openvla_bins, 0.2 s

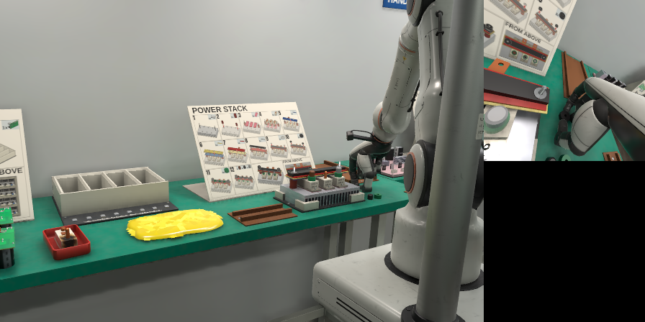R 381 97 1394, -1 97 23, -11 -23 97, 9, tips 24 44 154, 25 87 157, 9 62 93, -14 58 83, -30 58 75. Base. Camera 398, 2 -97 -22

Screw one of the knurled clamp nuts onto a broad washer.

128 112 125 128 128 128 0 128 128 128 128 128 128 128 128 127 128 129 127 128 128 127 128 128 128
